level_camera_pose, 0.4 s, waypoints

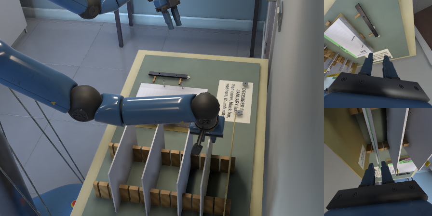R 86 964 904, 8 91 40, -98 0 21, 22. L -3 970 1556, 29 88 -37, 78 0 62, 30. Base. Camera 1214, -4 68 73, 100 6 0
R522741476508591540402500521022 L499743639529588463578500562030 B500500500

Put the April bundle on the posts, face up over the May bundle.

R521756473506596527402500521022
